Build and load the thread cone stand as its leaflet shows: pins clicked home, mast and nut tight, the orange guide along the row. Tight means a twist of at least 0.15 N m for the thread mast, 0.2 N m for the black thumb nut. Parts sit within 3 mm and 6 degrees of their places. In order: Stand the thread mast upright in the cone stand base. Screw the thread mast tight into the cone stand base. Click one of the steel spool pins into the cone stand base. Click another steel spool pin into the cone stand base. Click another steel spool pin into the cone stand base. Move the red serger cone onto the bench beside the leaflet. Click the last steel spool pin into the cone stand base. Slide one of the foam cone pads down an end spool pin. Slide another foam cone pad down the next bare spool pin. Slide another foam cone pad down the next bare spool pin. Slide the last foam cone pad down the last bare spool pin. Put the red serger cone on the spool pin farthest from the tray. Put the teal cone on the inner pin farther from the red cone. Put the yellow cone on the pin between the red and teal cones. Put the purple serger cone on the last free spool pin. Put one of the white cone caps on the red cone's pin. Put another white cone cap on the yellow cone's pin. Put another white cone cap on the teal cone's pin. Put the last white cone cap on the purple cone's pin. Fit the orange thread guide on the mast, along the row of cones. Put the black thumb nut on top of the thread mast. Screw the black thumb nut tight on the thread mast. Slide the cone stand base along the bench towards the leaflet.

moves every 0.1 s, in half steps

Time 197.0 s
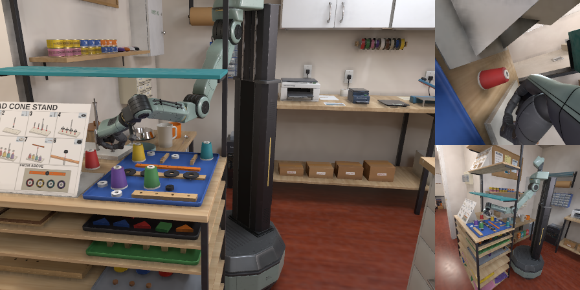C518 R394602564492583555401490501000t522547629i525563631m508552587r487549577e474567608

R496514494477526494500m500500497r500501497
R496514496477524494500m500500497
R496516496480520496500
R498518498484518495500
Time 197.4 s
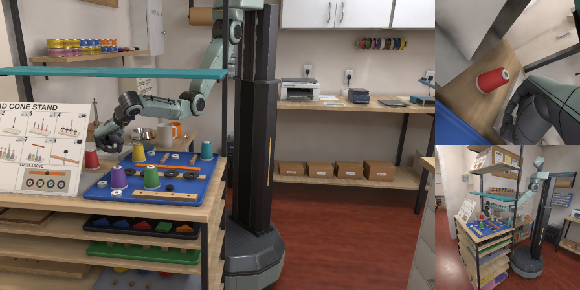C518 R393606562506592538403497523000t522547629i525562631m508553583r487550574e469565607

R500526502490512497500
R500532504
R502536504
R500530502
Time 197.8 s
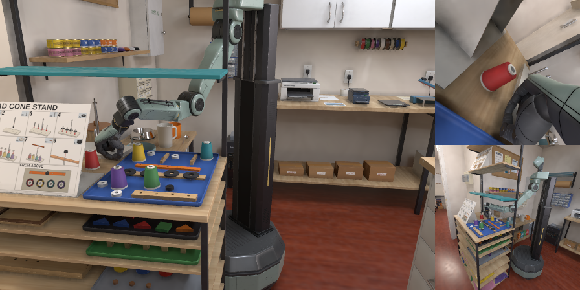C518 R393613562510594533404500528000t522547629i525562631m508552582r487550574e469565608

R500516502498500500500
hold
R500500500
hold
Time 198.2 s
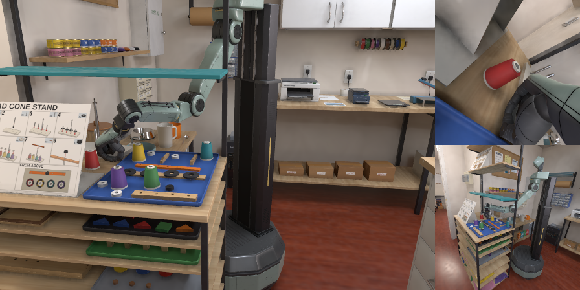C518 R393615563510594533404500528000t522547629i525562631m508552582r487550574e469566608

R500500500i500499499
R502500506
R503500512
R503500514
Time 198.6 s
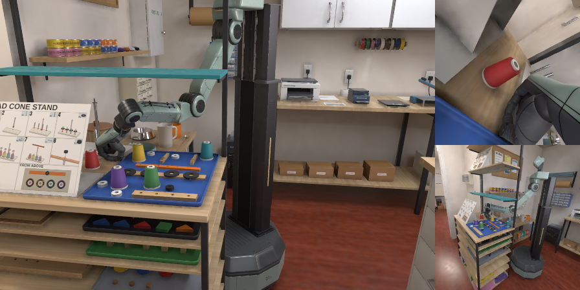C518 R394615564509594532404500528000t523547629i525563631m508552582r487550574e470567609

R503500516i501499499
R506502520t500507496i502493496
R506500524t501514492i503487492m500500499r500500498
R504502524t501517490i503484490m500500497r500501497
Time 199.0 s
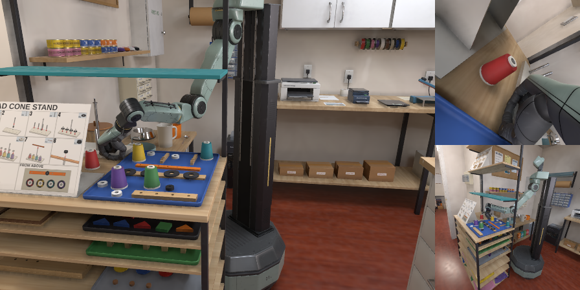C518 R395615566509594533404500528000t524548628i526561629m508553582r487550572e471569611

R504504522m500500496r500501497
R503504516r500501497
Rt502517490m500501497r500501497
hold
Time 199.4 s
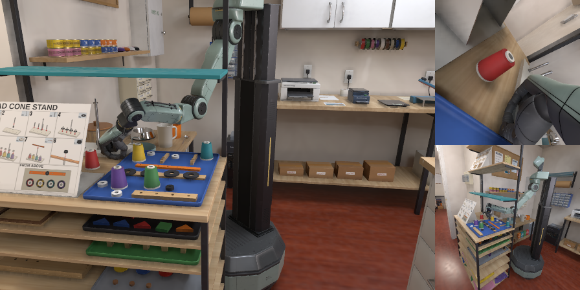C518 R395615568509594533404500528000t523548628i526561629m508553577r487551568e471570613

Rm500501498
hold
R500498500
R496494494r500500499
R493484489t501515491i503488492m500501498r500501498
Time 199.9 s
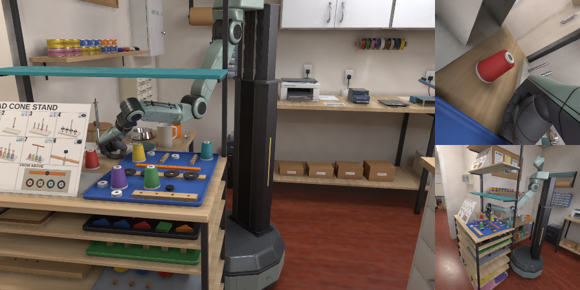C518 R395615568510594533404500528000t523548628i525561629m508554576r487551568e471570613

R495466488t501510494i502492495m500501497r500501497
R507454487t500505497i501496498m500501497
R532458473t499500499i500501500m500501497r499501498
R553468458t499499499i498502500m500499502r500500501
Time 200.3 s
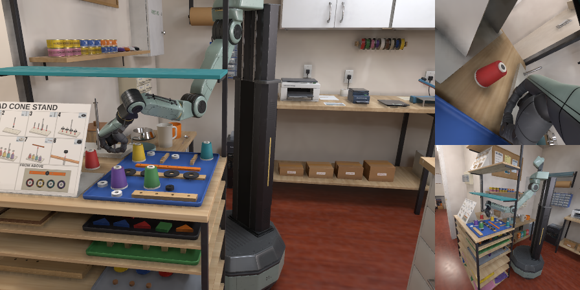C518 R399605563509594532404500528000t523547628i526563630m508555572r486552565e471568610

R562476449t499499499m500498505r500499504
R560482451m500498507r500498506
R547488464t501504498i501497498m500499506r500498506
R530492477t501511494i502490494r500499503
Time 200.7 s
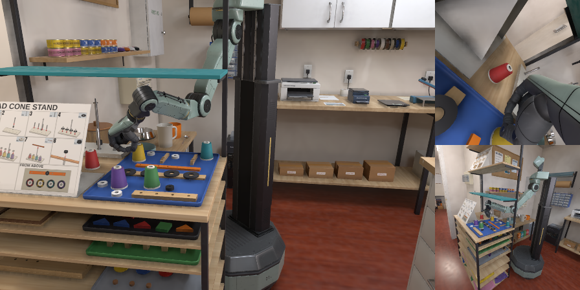C518 R410602553509594533404499528000t522548627i527563629m508553580r486550571e476566604

R513496489t502516491i503485491m500501500r500500499
Rt502510494i500490494m500500497r500501497
R500500500t501505498i498496498r500501497
Rt501500500i501500500m500500497r500501497
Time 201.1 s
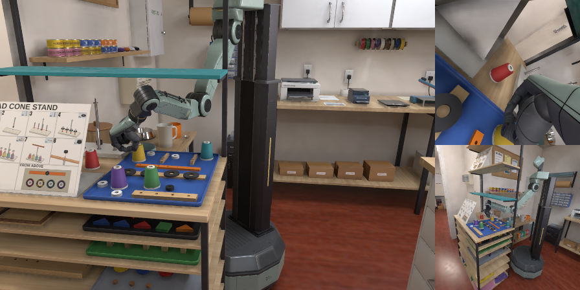C518 R411602553509594533404500528000t521549626i526561629m508553578r486551569e477565603

Rt501498500i501503501m500501497
Rt501494506i499509509m500499504
Rt498477518i498530521m499498527r500499502
Rt497456522i502551519m498522561r500498506
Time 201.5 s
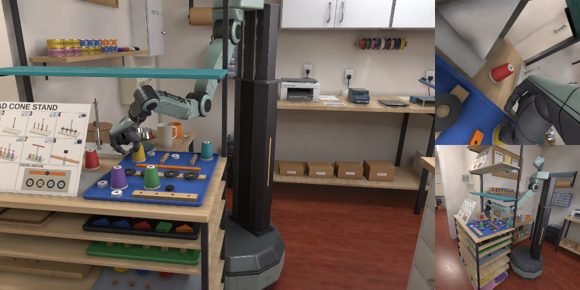C518 R411602553510594533404500528015t521533640i524584648m508549595r486551568e477565603

Rt498449513i506551507m499562564r500497508
Rt500462502m501571541r500497508
Rr500499507
Rt500494498i501503499m501520500
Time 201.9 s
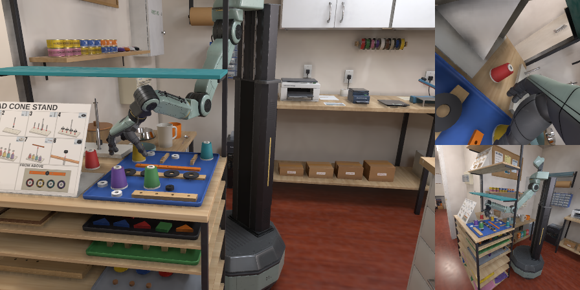C518 R411602553510594533404500528115t520487647i531625649m508621650r486548579e477565603

hold
Rt500501501i500496501m500498500
R496502498498494502500t500505502i500492501m500492500
R494506495494486504500t500509502i500490501m500489500
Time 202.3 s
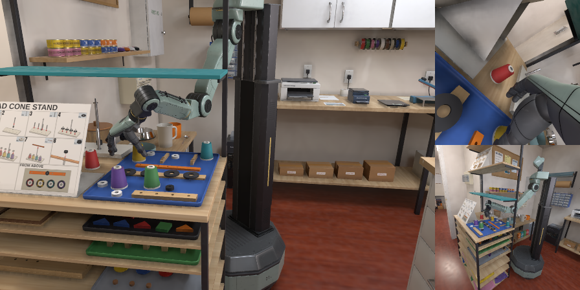C518 R411602552507595532403499525111t520489648i531619650m508619650r486548580e477566603

R491510493492480505500t500512501i500489500m500489500
R487510491489474507500t500510500i500489500m500490500
R485510487487470507500t500508500i500490500m500490500
R487508485484470505500t500504499i500490500m500490500
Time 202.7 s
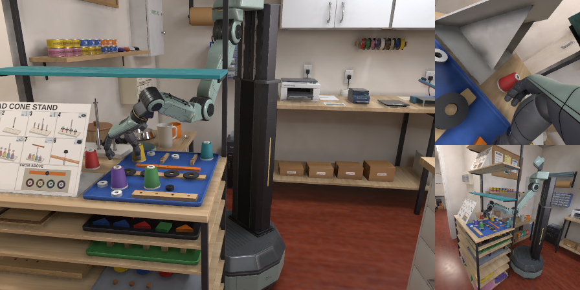C518 R407604549497597524400496504084t520502650i531605650m508605650r486548580e480571610

R489504483484470505500t500503498i500490500m500495500
R490502481482470505500t500506499i500496500m500495500
R490500479482470503500t500509500i500497500m500496500
R492498477484470501500t500505500
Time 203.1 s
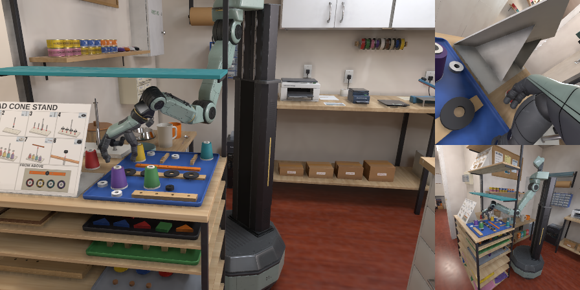C518 R405604544491599511402493482070t520509649i531598650m508598650r486548580e481576617

R498496474486468501500t500508500i500494499m500496499r500500499
R504496470490468501500t500501500i500499500m500499500r500501500
R513498465496468498500t500503500i500501500
R521500462500466496500t500502500r500500501
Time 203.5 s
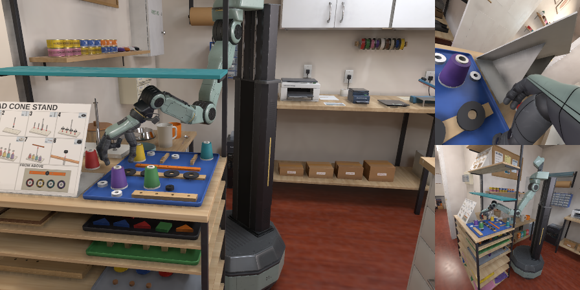C518 R407604536490599503410492458064t520513649i531597650m508597650r486549580e482578620

R527502462500466494500
R531500463499466492500
R533500467499470490500
R534500471497474488500
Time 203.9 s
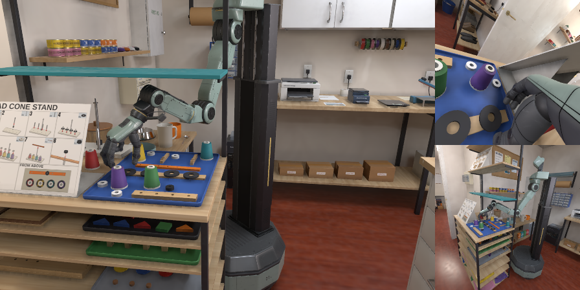C518 R413604529494600502421496439063t520515649i531597650m508597650r486548580e481577619

R528500480497480490500
R519498486499486492500
hold
hold
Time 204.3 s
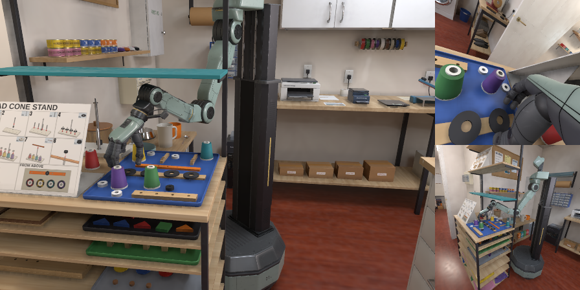C518 R417604526499600501428500431063t520515649i531597650m508597650r486548580e480576618

R500504500
R502512500
R502522500
R500526500498500498500
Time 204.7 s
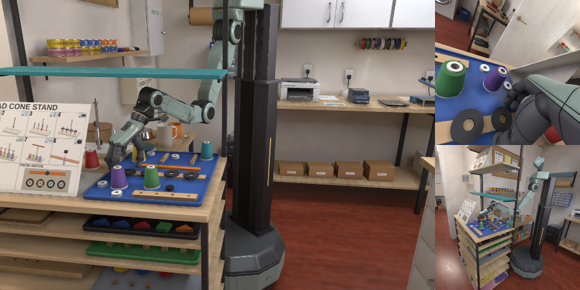C518 R418607526500600500428500431063t520515649i531597650m508597650r486548580e480577618

R500524500
R500514500
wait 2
Rt500502500i500498500m500498500
Rt500505500i500495500m500495500
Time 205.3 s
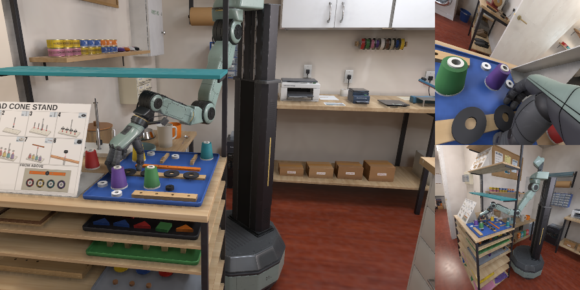C518 R418610525500600499428500431062t520515649i531597650m508596650r486548580e481577619

hold
Rt500505500i500495500m500495500
Rt500504500i500495500m500495500
Rt500504500i500495500m500499500
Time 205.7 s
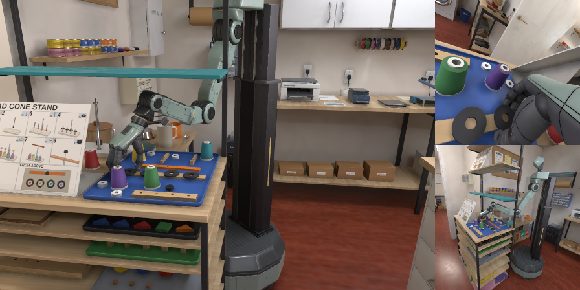C518 R418610525501600499428500431052t520520649i531590650m508591650r486548580e481577619

Rt500504500i500495500m500501500
Rt500501500i500499500m500499500
Rt500505499i500498499m500496499r500500497
Rr500500496
Rt500505499m500496499
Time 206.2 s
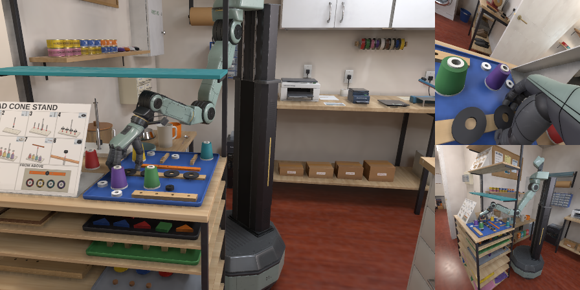C518 R418610525501600500428500431049t519522648i531589650m508590650r486548577e481577619

Ri499497500r500500496
hold
Rr500500497
Rr500501498
R498498502
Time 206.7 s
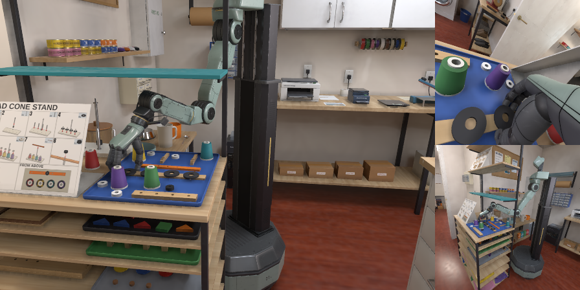C518 R418610525501600499428500431049t519522648i531589650m508590650r486549573e481577619

R492484505498502502500t501504500r500501498
R483470511492502503500
R460468527482502505500
R439474541473502510500
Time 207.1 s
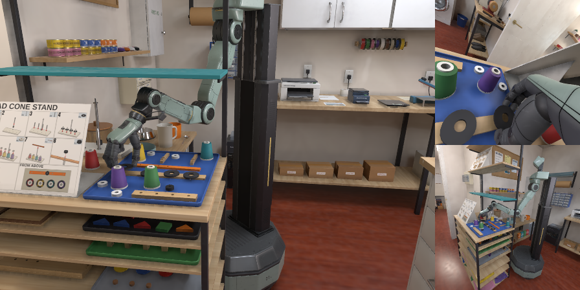C518 R413605528498600493427493432048t520521649i530588650m508589649r486550571e480579622

R432474552467502513500
R437470561465504513500
R454460572465504515500
R469450583467502515500
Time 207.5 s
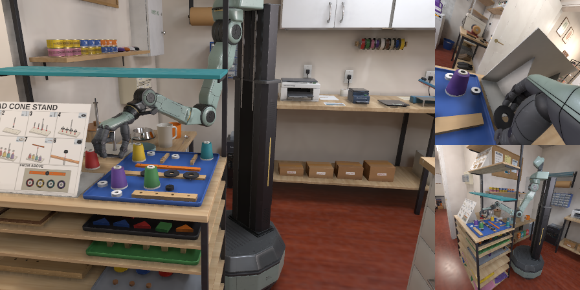C518 R399597540487594468428469438048t520521649i530588650m508589649r486550571e482585637

R479444588473502514500
R479444586479504512500
R462450577489504509500
R441454569498504506500
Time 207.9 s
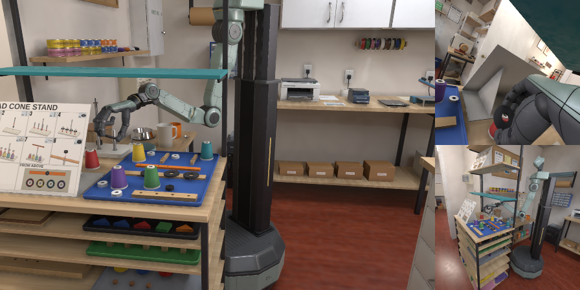C518 R393585559478586454430453446048t520521649i530588650m508589649r486550571e487588648

R424458558506504502500
R416466551512504499500
R412468549514504501500
R412466549514506501500
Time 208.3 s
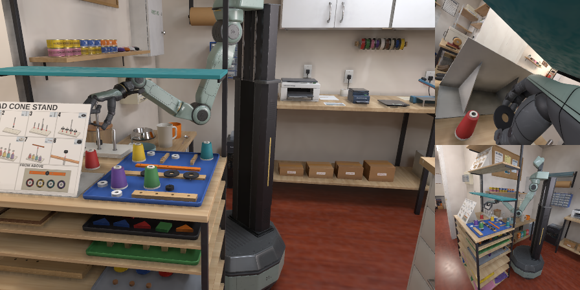C518 R377578570477588459429456445048t520521649i530588650m508589649r486550571e473584646

R412464549514506501500
R414468547514504499500
R412482547518502495500
R413498545523500490500
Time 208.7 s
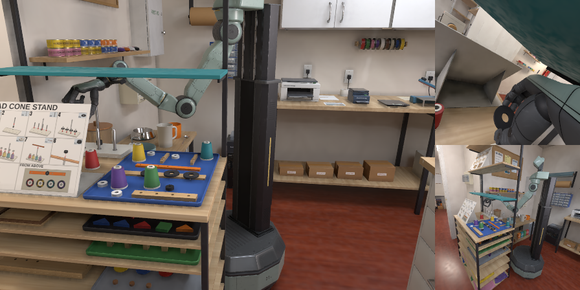C518 R355571583478593471427465442048t520521649i530588650m508589649r486550571e455574644

R425516538527496484500
R438532529526494480500
R450540522526492480500t499505499m500499500
R459540519525492482500
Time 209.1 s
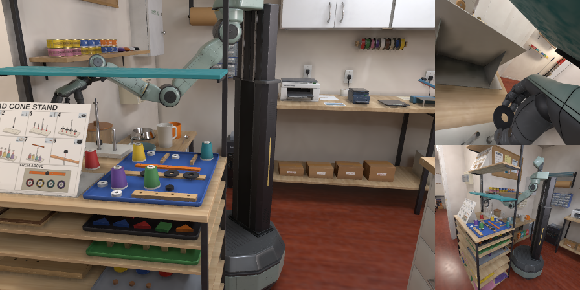C518 R342576590491599488426485434048t520521649i530588650m508588649r486550571e438560642

R473538514517496487500
R485532507509498493500
R494520502506500498500
hold
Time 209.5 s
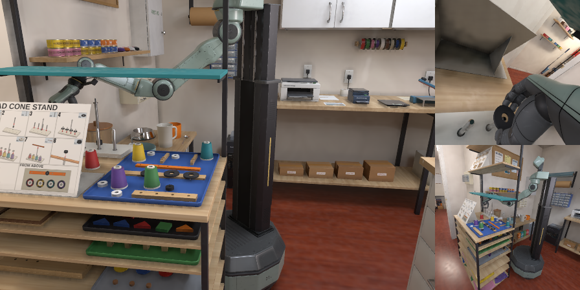C518 R337584593501600500428501431048t519522648i530588650m508589650r486550571e433554641

R502498500500500502500
hold
R500502500
R498506500500504500500
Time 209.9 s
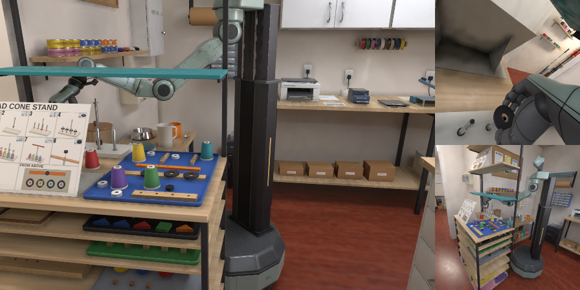C518 R337584593500600500428500431048t519522648i530588650m508589650r486550571e433554641

R496514502500508500500t501504500
R496530500500514500500
R500546498500520500500
R502558498500520500500
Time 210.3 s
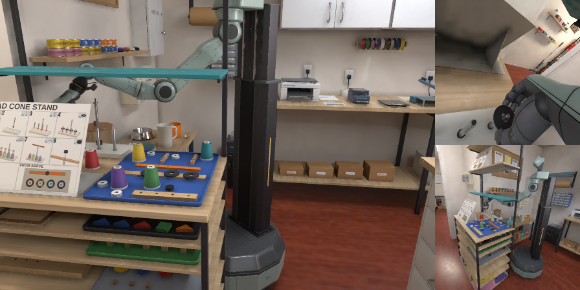C518 R336591593501600500421500439048t519522649i530588650m508589650r486550571e436557641

R500562498500514502500
R500554498
R500540498
R500530498
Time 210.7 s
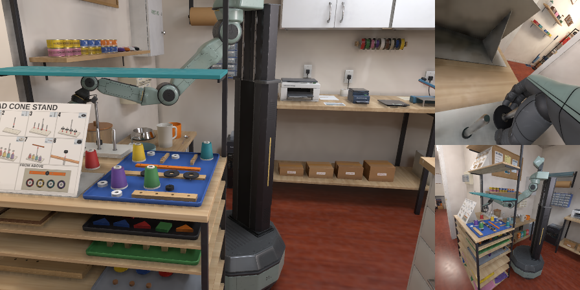C518 R336603593500600500417500444048t519522649i530588650m508589650r486550571e439560640

R502522498t501503500
R502512500500502500500t500501500i500499500
Rt500499500i500501500m500501500
R500500500500500500500
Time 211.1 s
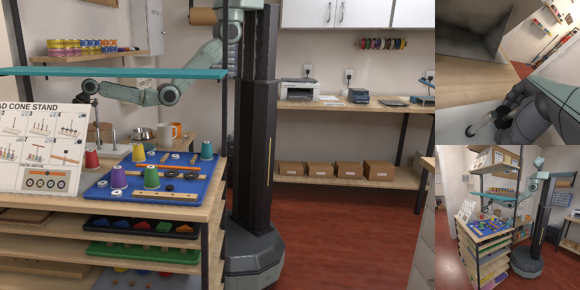C518 R336606593500600500417500445049t519521649i531589650m508589650r486550571e439561640

R498500500t500499500i500501500m500502500
Rt500499500i500502500
Rt500497500i500504500m500503500
Rt500495500i500509500m500506500r500499503
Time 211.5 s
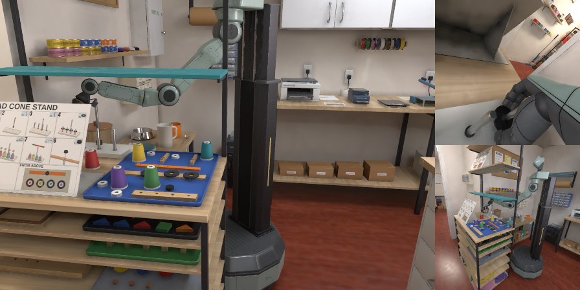C518 R336606593500600500417500445053t519519649i531591650m508591650r486550571e439560640

Rt500496500i500509500r500499505
Ri500507500r500499506
Ri500503500r500500505
Ri500501500
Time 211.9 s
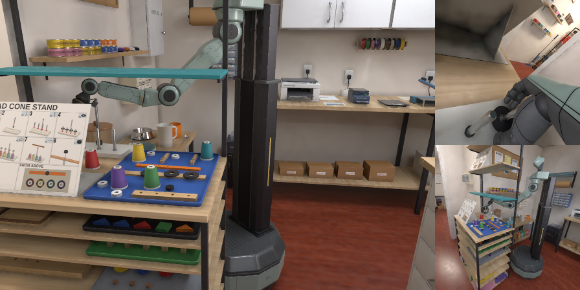C518 R336606593500600500417500445064t519516649i531599650m508596650r486548577e439560640

Rr500500502
Ri500498500
Ri500497500
R500498500i500497500
R500488500i500498500
R500480500
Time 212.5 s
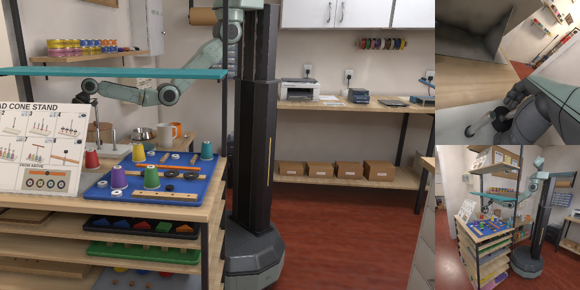C518 R336605593500600500417500445063t519515649i531597650m508597650r486548579e439560640

R502484500
hold
R500500500
Rt501502500i500498500m500498500
Rt501505500i500495500m500495500
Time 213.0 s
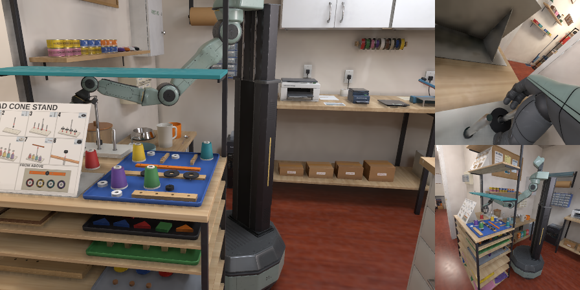C518 R336603593500600500417500445062t519515649i531596650m508596650r486548579e439560640

Rt500508500i500492500m500492500
Rt500510500i500490500m500490500
Rt500511500i500489500m500489500
Rt500510500i500495500m500495500
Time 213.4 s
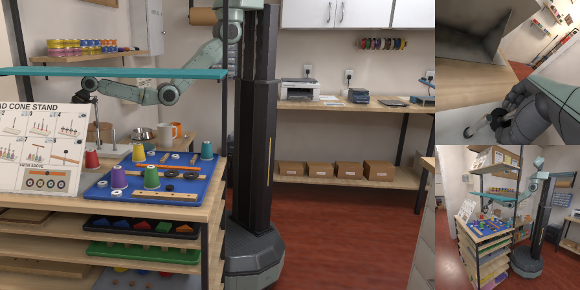C518 R336603593500600500417500445039t519526649i531585650m508585650r486548579e439560640

Rt500503500i500495500m500495500
Rt500503500i500497500
Rm500498500
Rt500505499i500497499m500498499r500500497
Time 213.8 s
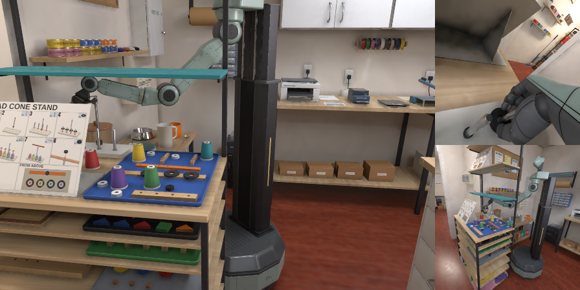C518 R336603593500600500417500445029t520532649i531580650m508580650r486548579e439560640

Rt500501500i500499500m500499500r500500501
Rr500500501
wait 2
R500506500
R502512498
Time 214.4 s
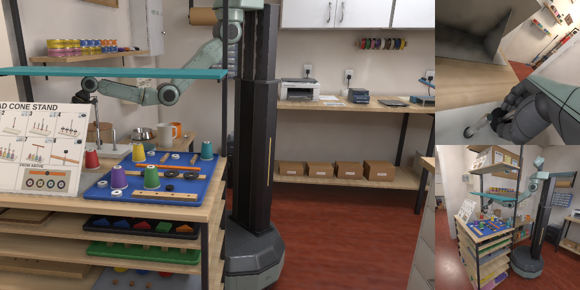C518 R336604593500600500417500445027t519533649i531579650m508579650r486548579e439560640

R502512500
R502508502
R504508504t500501500
R505508508
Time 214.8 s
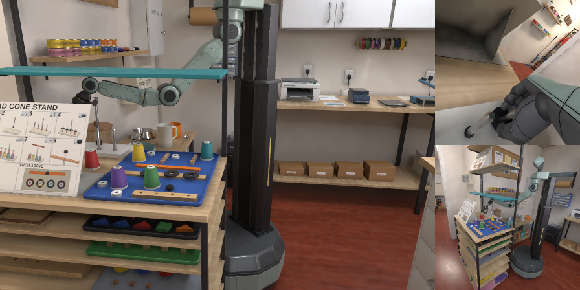C518 R336604593500600499417499445027t520534649i531579650m508580650r486548579e439561641

R503508510
R503508510t500497500i500502500m501501500
R502504506t499492500i500506500m501505500
R502500504t499490500i500508499m500507500
